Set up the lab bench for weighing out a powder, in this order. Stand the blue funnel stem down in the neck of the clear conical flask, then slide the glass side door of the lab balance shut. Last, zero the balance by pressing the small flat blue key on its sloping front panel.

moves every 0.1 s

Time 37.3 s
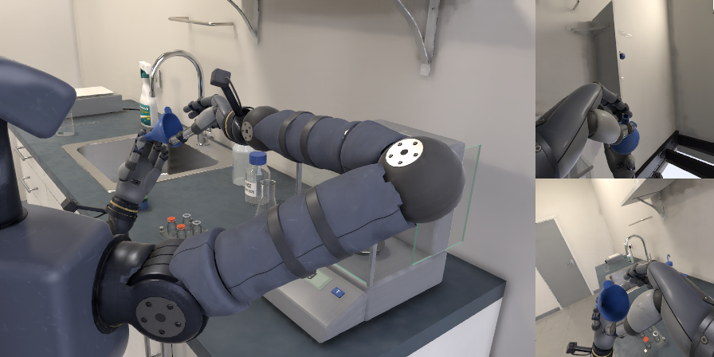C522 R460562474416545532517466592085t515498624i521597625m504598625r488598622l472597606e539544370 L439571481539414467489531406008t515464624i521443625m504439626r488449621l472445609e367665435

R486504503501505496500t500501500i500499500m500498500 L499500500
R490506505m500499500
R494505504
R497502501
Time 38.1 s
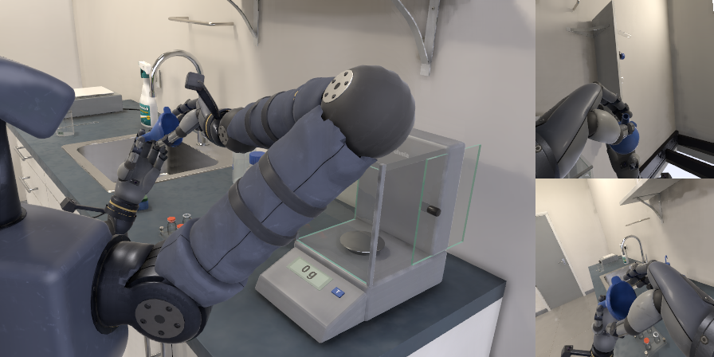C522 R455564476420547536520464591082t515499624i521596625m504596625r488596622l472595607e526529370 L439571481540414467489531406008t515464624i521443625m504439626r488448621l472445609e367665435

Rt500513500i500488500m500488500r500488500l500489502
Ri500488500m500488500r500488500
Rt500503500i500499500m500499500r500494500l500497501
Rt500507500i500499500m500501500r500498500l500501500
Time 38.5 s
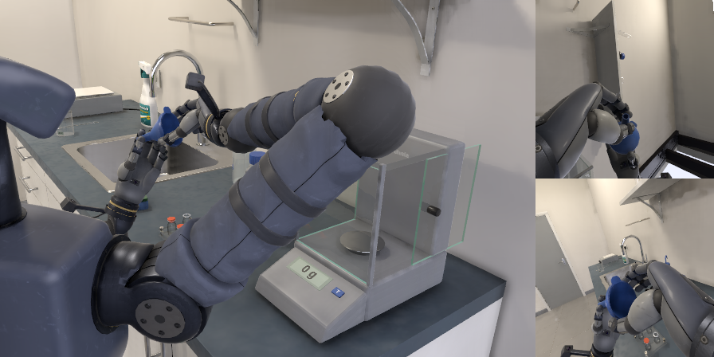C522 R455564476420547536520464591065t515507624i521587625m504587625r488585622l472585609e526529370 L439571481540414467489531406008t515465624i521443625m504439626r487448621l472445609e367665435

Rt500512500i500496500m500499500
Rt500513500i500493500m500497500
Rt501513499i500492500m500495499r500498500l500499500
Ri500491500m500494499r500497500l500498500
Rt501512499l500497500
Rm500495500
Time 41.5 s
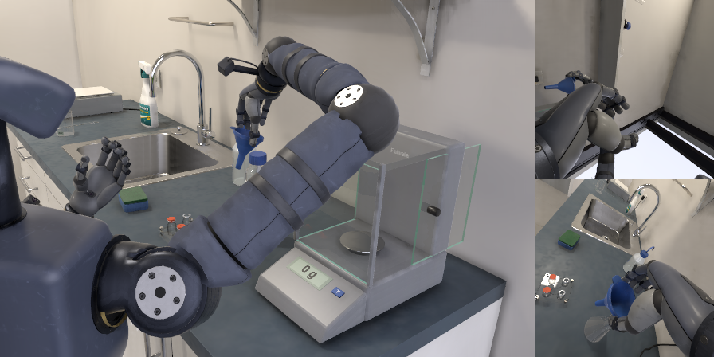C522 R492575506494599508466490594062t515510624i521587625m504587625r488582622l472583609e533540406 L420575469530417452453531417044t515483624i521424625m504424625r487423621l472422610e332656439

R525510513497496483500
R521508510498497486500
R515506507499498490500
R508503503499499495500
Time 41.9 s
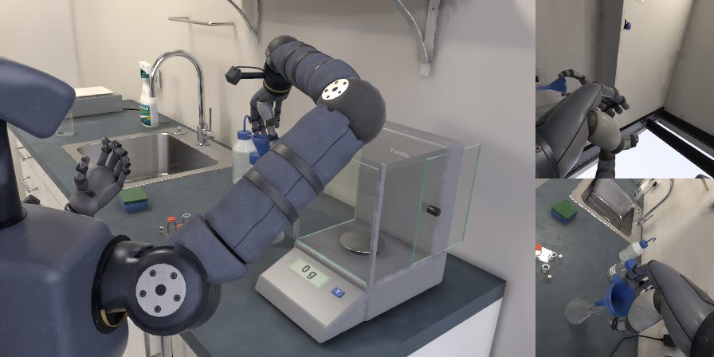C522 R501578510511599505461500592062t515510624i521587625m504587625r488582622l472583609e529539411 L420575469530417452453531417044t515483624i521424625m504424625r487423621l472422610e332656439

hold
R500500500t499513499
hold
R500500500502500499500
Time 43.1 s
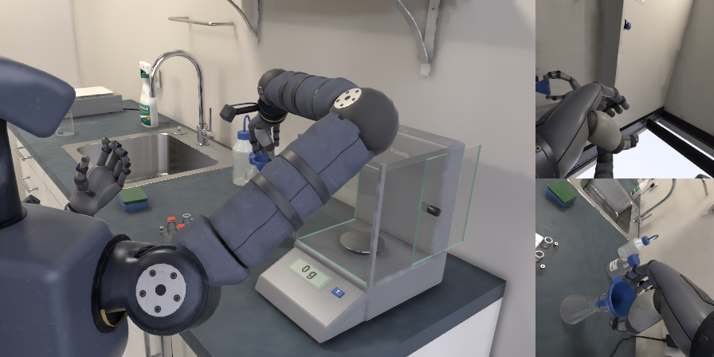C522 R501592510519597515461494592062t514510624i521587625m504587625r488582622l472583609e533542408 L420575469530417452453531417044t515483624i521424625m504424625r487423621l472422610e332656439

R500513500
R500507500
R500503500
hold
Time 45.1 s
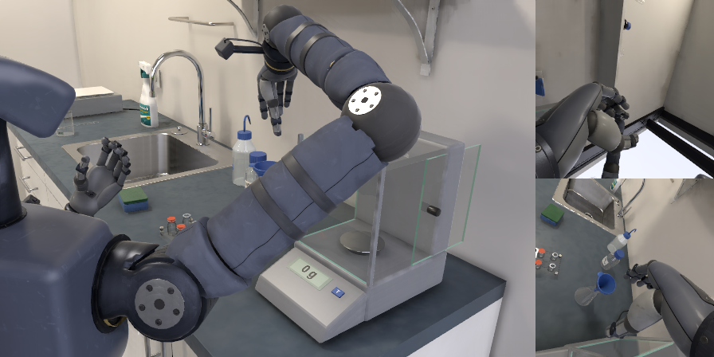C522 R504561485509599508484494598089t515495624i521598626m504598626r488599622l472597606e534537389 L420575469530418452453531417044t515483624i521424625m504424625r487423621l472422610e332656439

R518473457495515505500
R519476456494515505500
R521478456494516504500
R524481455494517504500
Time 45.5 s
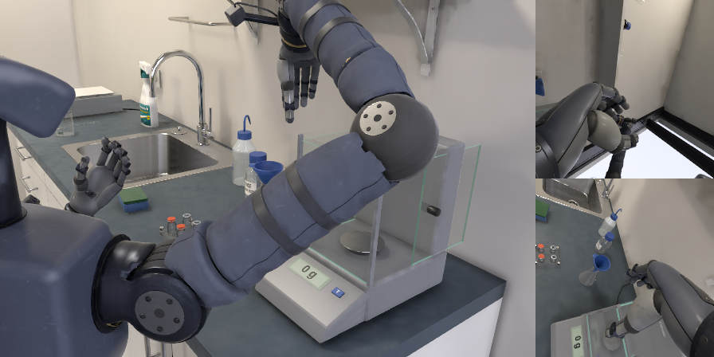C522 R513550466502600499507500600089t515495624i521598626m504598626r488599622l472597606e536538376 L420575469530418452453531417044t515483624i521424625m504424625r487423621l472422610e332656439

R525484455494517503500
R526487455494517502500
R528490456493518502500
R530493457493518502500
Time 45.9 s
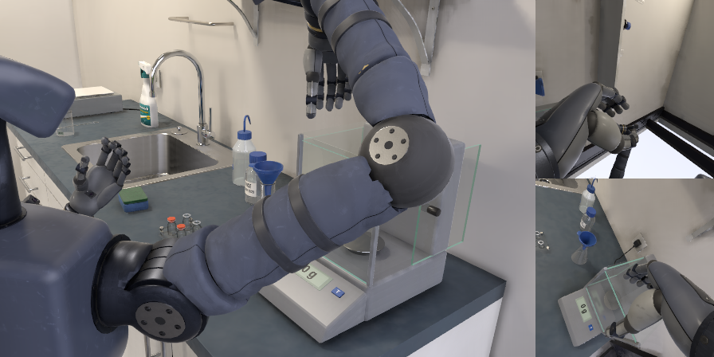C522 R524545446496600491532509594089t515495624i521598626m504598626r488599622l472597606e536541366 L420575469530418452453531417044t515483624i521424625m504424625r487423621l472422610e332656439

R531496458494518501500e499507477
R532500460495518500500e492502471
R534503461495519500500e485497467
R535507463496519501500e482497465
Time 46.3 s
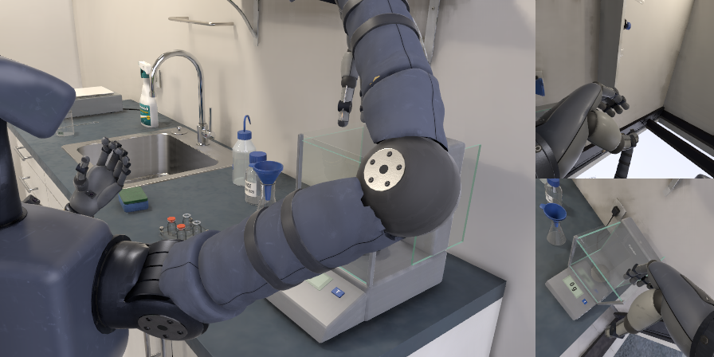C522 R537546429491599486556516581089t515495624i521598626m504598626r488599622l472597606e534543354 L420575469530418452453531417044t515483624i521424625m504424625r487423621l472422610e332656439

R538513466498519501500e486503469
R541520472500519502500e496513475
R544526478502517503500e499516477
R543533486505514505500e504523480
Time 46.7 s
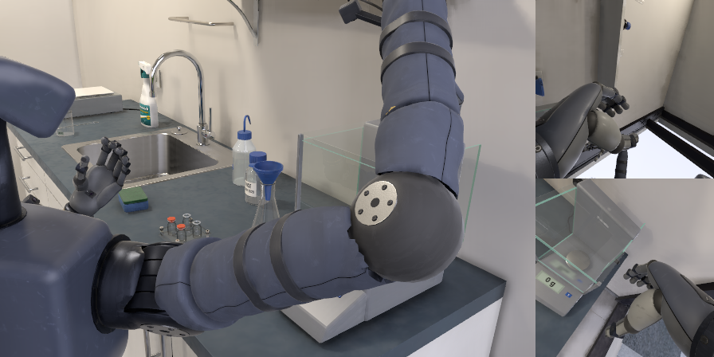C522 R552553418484598490572518567089t515495624i521598626m504598626r488599622l472597606e531547342 L420575469530418452453531417044t515483624i521424625m504424625r487423621l472422610e332656439

R540537494509511506500e511533485
R536540503512507508500e517541490
R532541510514503509500e517542494
R527539516514499510500e514539497
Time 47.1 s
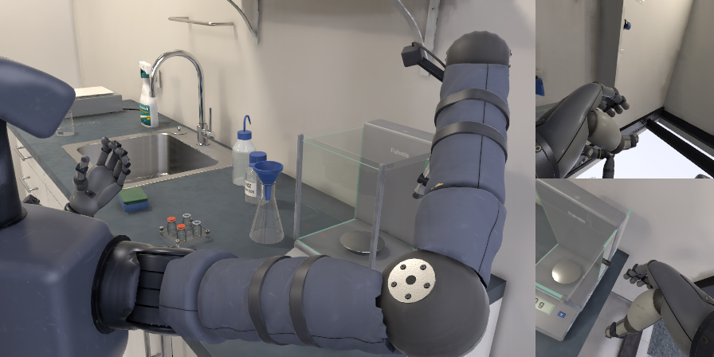C522 R569572420470595512577517562089t515495624i521598626m504598626r488599622l472597606e537563337 L420575469530418452453531417044t515483624i521424625m504424625r487423621l472422610e332656439

R522535518515497510500
R518532519515496510500
R515530519514496510500
R511524516511496508500
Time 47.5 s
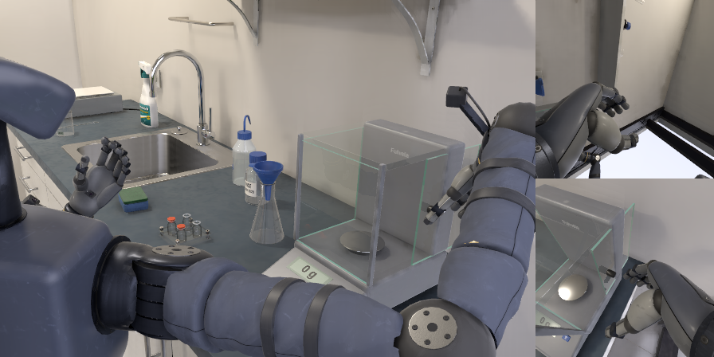C522 R576585429454584529570514570089t515495624i521598626m504598626r488599622l472597606e541577337 L420575469530418452453531417044t515483624i521424625m504424625r487423621l472422610e332657439

R508516511508497506500
R504508506
hold
R499500499500500500500
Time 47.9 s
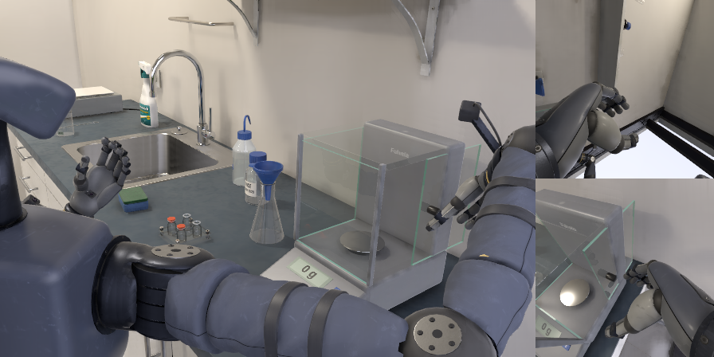C522 R577588431451581532568513572089t515495624i521598626m504598626r488599622l472597606e542580339 L420575469530418452453531417044t515483624i521424625m504424625r487423621l472422610e332657439

hold
hold
Rt500501500
Rt517509502i500508497m500504500r500501500
Rt546536495i502522491m500518499r499509498l499504498
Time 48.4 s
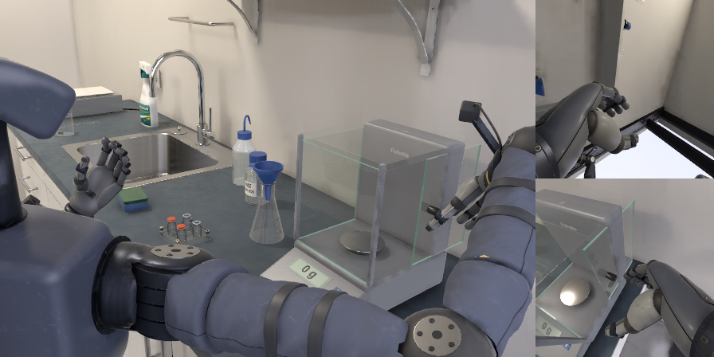C522 R577588431450581532568513572088t518497625i521600625m504599626r488599622l472597606e542580338 L420575469530418452453531417044t515483624i521424625m504424625r487423621l472422610e332657439

Rt558564478i504533483m500535492r498522494l495511494
Rt538582459i505536475m501544482r497532487l492517489
Rt498577455m501535479r496534480l489522482
Rm501515489r497518488
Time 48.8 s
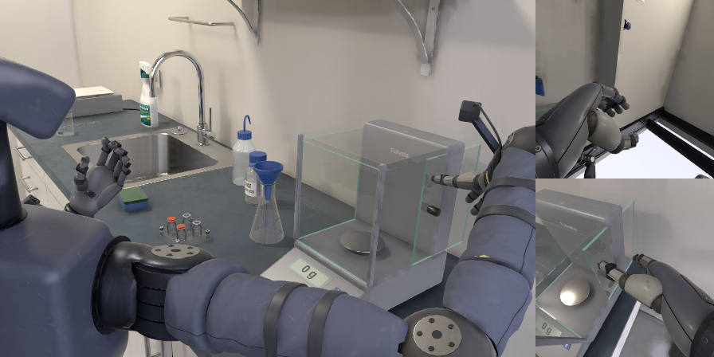C522 R577588431450581532568513572056t578568597i526636605m504640614r485626613l467609599e542580338 L420575469530417452453531417044t515483624i521424625m504424625r487423621l472422610e332657439

Rt486519489i501503497m500508492r498510491l495511489
Rt493503501i501496504m500495504r499503497
Rt494493510i502489510m500450521r501476515l499497502
Rt487487515i502478518m501401502r505421513l506456519
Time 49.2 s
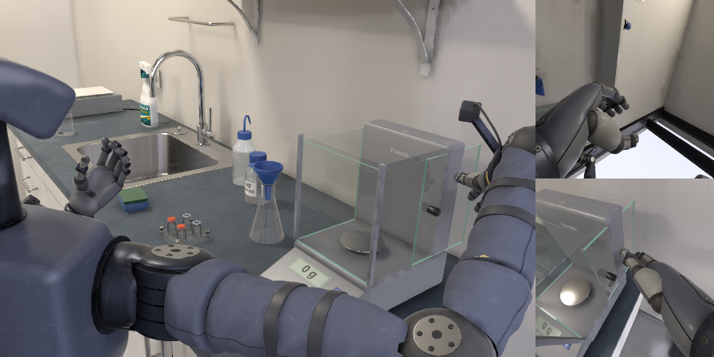C522 R577588431450581532568513572024t559599580i527638603m504638615r483637605l460621587e542580338 L420575469530417452453531417044t515483624i521424625m504424625r487423621l472422610e332657439

Rt479482514i501474518m501402459r507399474l515421500
Rt478486508i501480512m500441442r506427444l517425464
Ri500488506m500485457r503474445l520462453
Rt494497499i500495502
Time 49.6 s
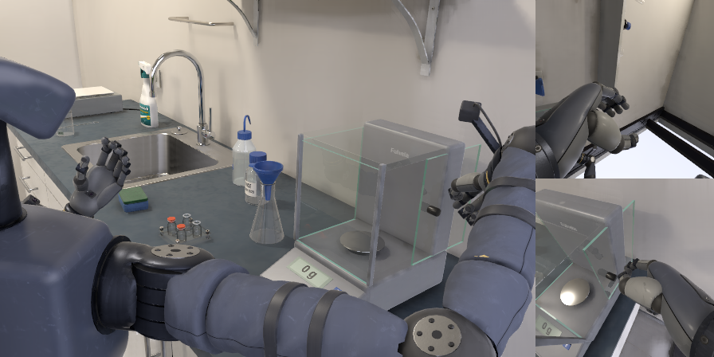C522 R577588431450581532568513572000t536582594i529613620m505540574r490537574l478538576e542580338 L420575469530418452453531417044t515483624i521424625m504424625r487423621l472422610e332657439

Rt499497501m500500494l499500488
R499501501m500500497
R495505506t500497501l500501497
R491510511
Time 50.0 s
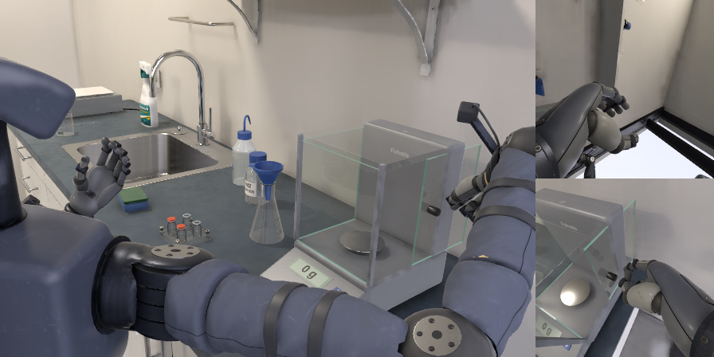C522 R576589432450581532568513572000t533579595i529610621m505540564r490538559l478537555e542580338 L420575469530418452453531417044t515483624i521424625m504424625r487423621l472422610e332657439

R490510511
R491508508
R492504501
R490501494
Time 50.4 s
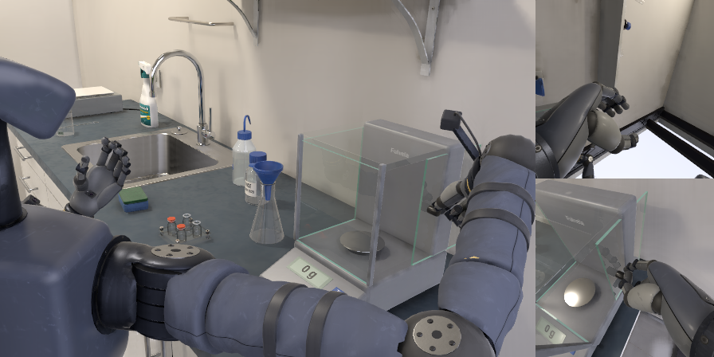C522 R572592435450581532568513572000t533578594i529610621m505540564r490538559l478538555e542580337 L420575469530417452453531417044t515483624i521424625m504424625r487423621l472422610e332657439

R483500488
R478499483
R476499482
R475499482
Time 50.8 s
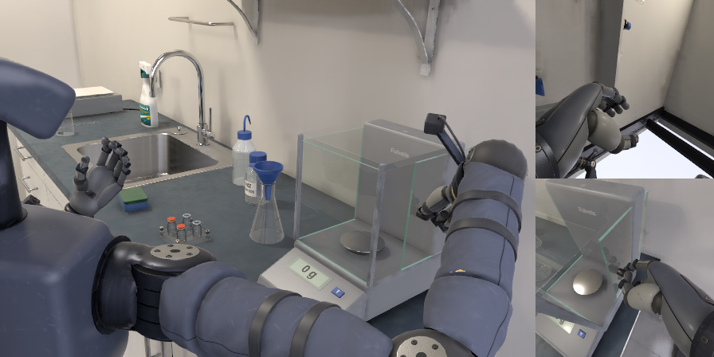C522 R564592429451581532568513572000t533578594i529610621m505540564r490538559l478538555e536580329 L420575469530418452453531417044t515483624i521424625m504424625r487423621l472422610e332657439

R476500482
R476500482
R479499484
R483499487
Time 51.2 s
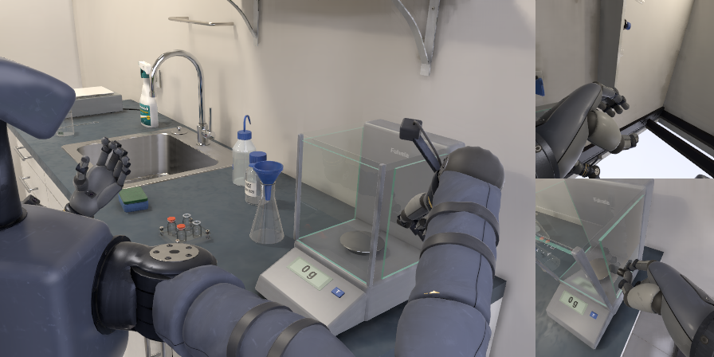C522 R554592422451581532568513572000t533578594i529610621m505540564r490538559l478538555e528581321 L420575469530418452453531417044t515483624i521424625m504424625r487423621l472422610e332657439

R488500491i500499501
R493500495
R496500497
R497500498i500500499
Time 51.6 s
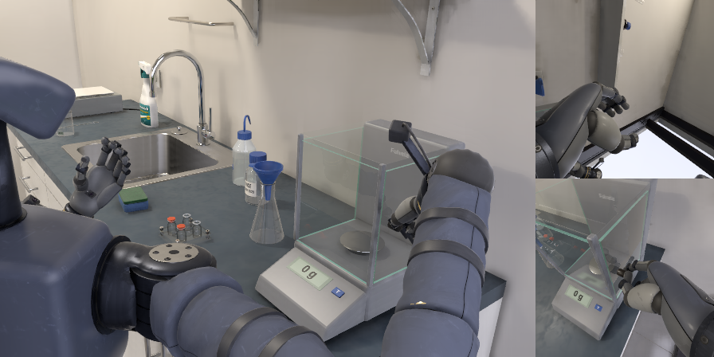C522 R550592419451581532568513572000t533578594i529610622m505540564r490538559l478538555e526582318 L420575469530418452453531417044t515483624i521424625m504424625r487423621l472422610e332657439

Ri500501499
R499500499i500500499
R499500499
R499500499i500499501
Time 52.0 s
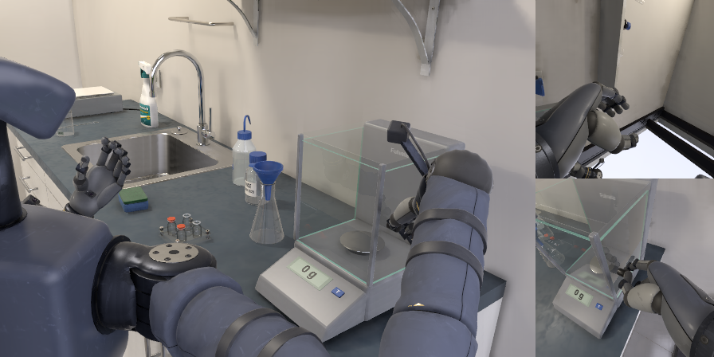C522 R549592418450581532568513572000t533578594i529610621m505540564r490538559l478538555e525582318 L420575469530417452453531417044t515483624i521424625m504424625r487423621l472422610e332657439

hold
R498499499
R497500498
R498500496
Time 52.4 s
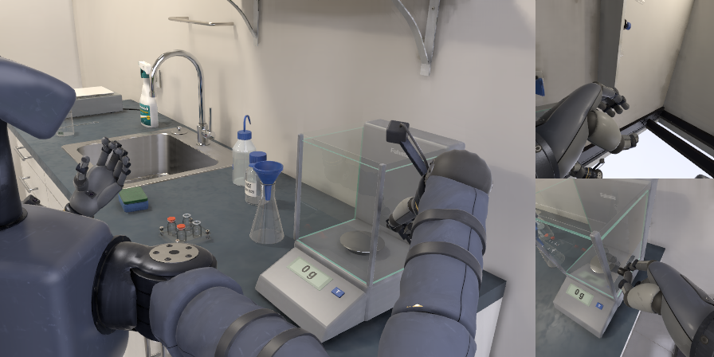C522 R549592418451581532568513572000t533578594i529612621m505540564r490538559l478538555e524582317 L420575469530417452453531417044t515483624i521424625m504424625r487423621l472422610e332657439

R507499491
R516499485500499499500
R512503477498495496500i499496501
R500509474495491493500
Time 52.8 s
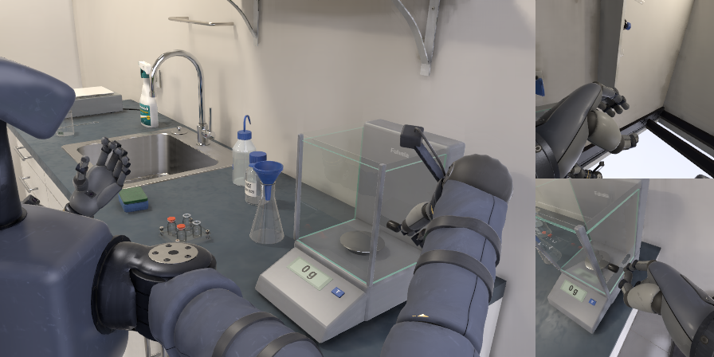C522 R553593412452582530566512574000t533578594i529609622m505540564r490538559l478538555e523584316 L420575469530418452453531417044t515483624i521424625m504424625r487423621l472422610e332657439

R483516480494488492500e491516491
R470522488494487491500i500501500e493523493
R464528496493487490500e495526497
R462532504493487490500e500524500 Le502503498
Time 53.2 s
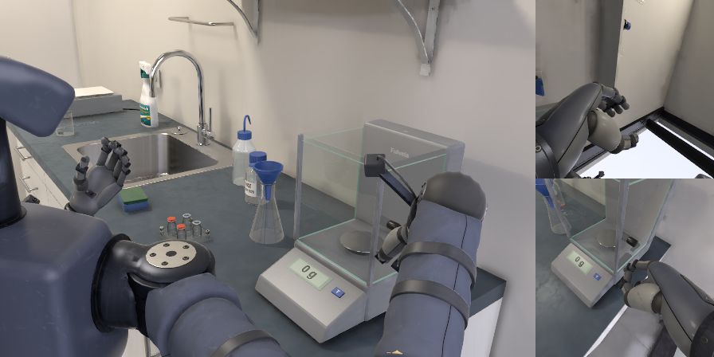C522 R542602405459590513553511584000t533578594i529610621m505540564r490538559l478538555e520592313 L420575469530418452453531417044t515483624i521424625m504424625r487423621l472422610e332656439

R465534514494487491500e505513505
R471533520494487491500e510500508
R481527521495489493500e515493513
R491520519496492495500e517494514
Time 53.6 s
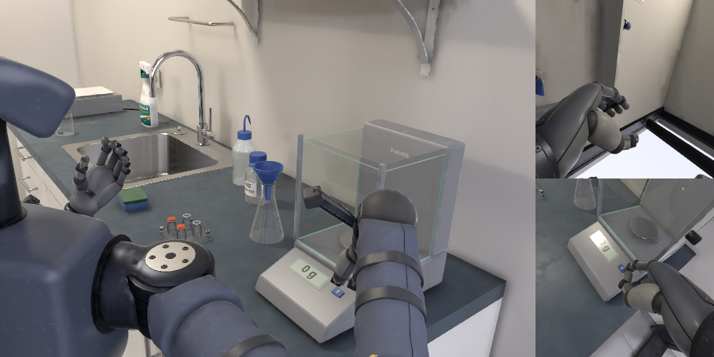C522 R531616412470595498538514591000t533578594i529610622m505540564r490538559l478538555e524594316 L420575469530417452453531417044t515483624i521424625m504424625r487423621l472422610e333657439

R498511511498496497500
hold
hold
R499499500
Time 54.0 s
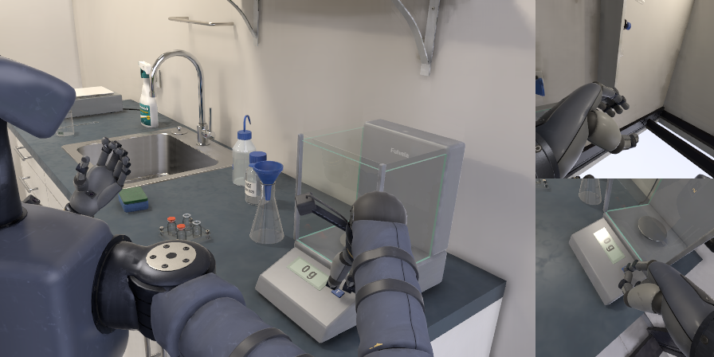C522 R530619415473596495535514593000t533578594i529610622m505540564r490538559l478538555e526594318 L420575469530417452453531417044t515483624i521424625m504424625r487423621l472422610e333657439

hold
R501502501
R502504501
R502505501
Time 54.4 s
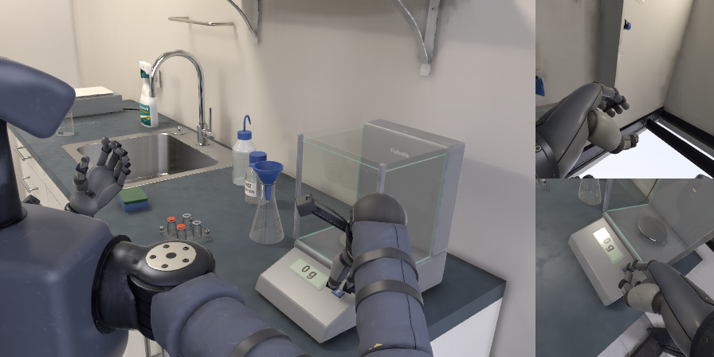C522 R530620415473596496535514593000t533578594i529610622m505540564r490538559l478538555e526594318 L420575469530417452453531417044t515483624i521424625m504424625r487423621l472422610e333657439

R501505501
R501504501
R501504501
R502505501
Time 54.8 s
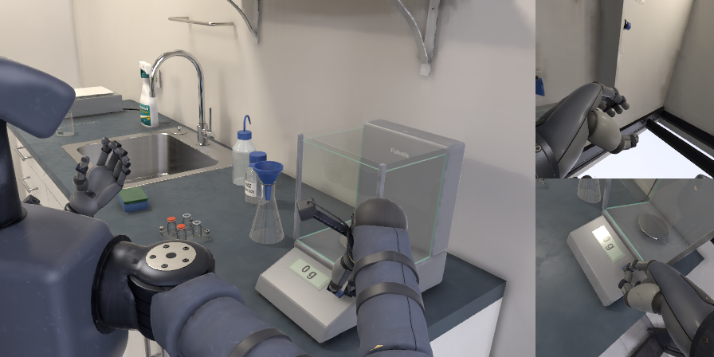C522 R531622416473596496535514593000t533578594i529610622m505540564r490538559l478538555e526594318 L420575469530418452453531417044t515483624i521424625m504424625r487423621l472422610e332657439

R502505501
R500500500
hold
Ri499501499
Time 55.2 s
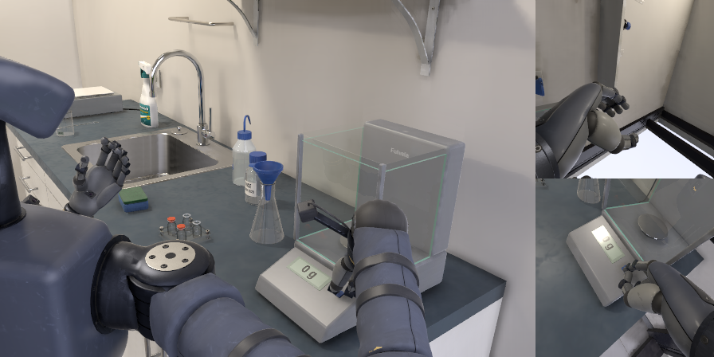C522 R531622416473596496535513593000t533578594i529609622m505540564r490538559l478538555e526594318 L420575469530418452453531417044t515483624i521424625m504424625r487423621l472422610e332657439

hold
hold
hold
R497490497
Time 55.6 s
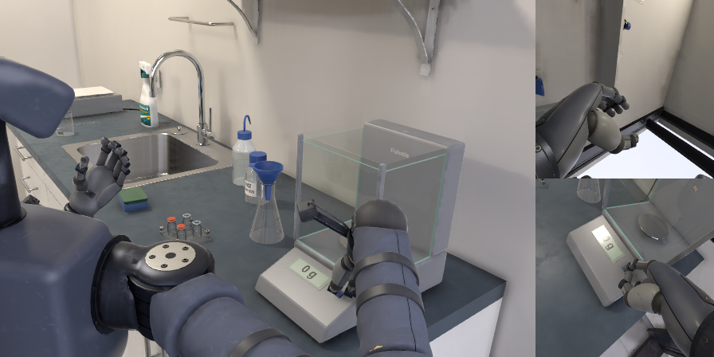C522 R531622416473596496535514593000t533578594i529610621m505540564r490538559l478538555e526594318 L420575469530418452453531417044t515483624i521424625m504424625r487423621l472422610e332657439

R495478492i499500500
R499471482498500501500
R506470472497499501500
R510471466497498501500i501500500e490501492
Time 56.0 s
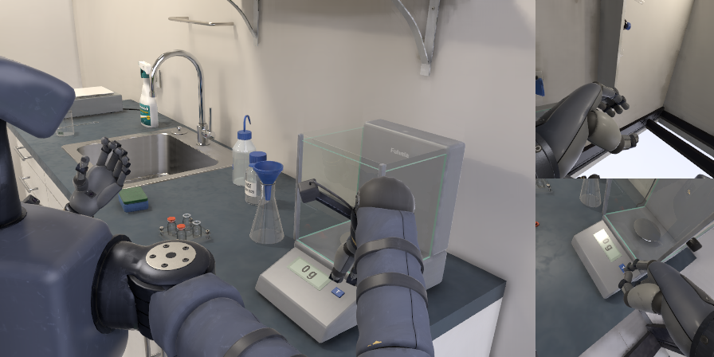C522 R531611408472596494535516592000t533578594i528610621m505540564r490538559l478538555e524592316 L420575469530417452453531417044t515483624i521424625m504424625r487423621l472422610e333657439

R512473466496498501500e492499493
R510478472e494499495
R507485480497499501500
R504492489
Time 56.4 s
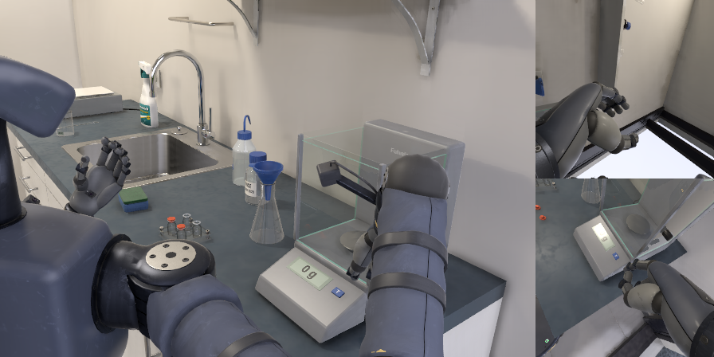C522 R535602396472595489533520592000t533578594i529610621m505540564r490538559l478538555e521592314 L420575469530418452453531417044t515483624i521424625m504424625r487423621l472422610e332657439

hold
hold
R500500500
hold
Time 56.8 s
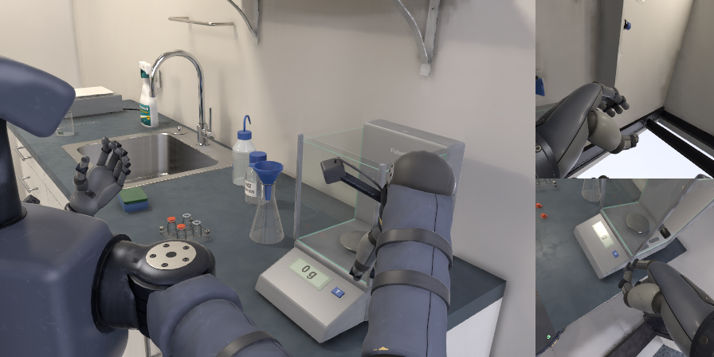C522 R535601395471595489533521592000t533578594i529610621m505540564r490538559l478538555e521592314 L420575469530418452453531417044t515483624i521424625m504424625r487423621l472422610e332657439

hold
hold
hold
hold
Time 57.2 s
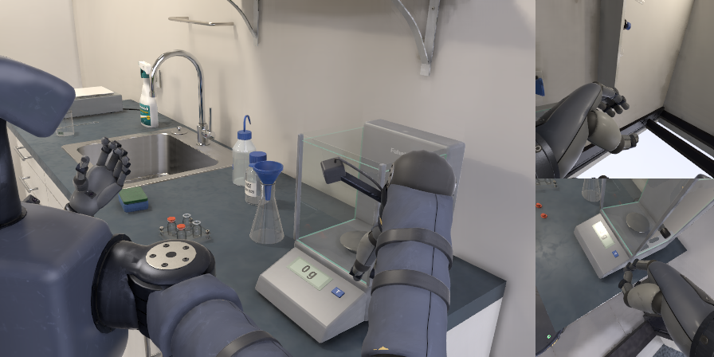C522 R535601395471595488533521592000t533578594i529610621m505540564r490538559l478538555e521592314 L420575469530417452453531417044t515483624i521424625m504424625r487423621l472422610e332657439

hold
hold
hold
hold
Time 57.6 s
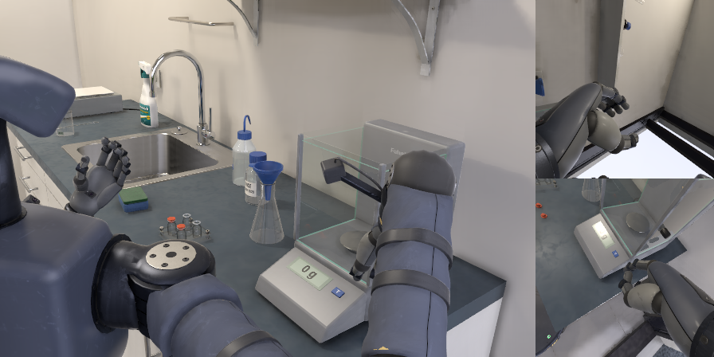C522 R535601395471595488533521592000t533578594i529610621m505540564r490538559l478538555e521592314 L420575469530417452453531417044t515483624i521424625m504424625r487423621l472422610e332657439

done
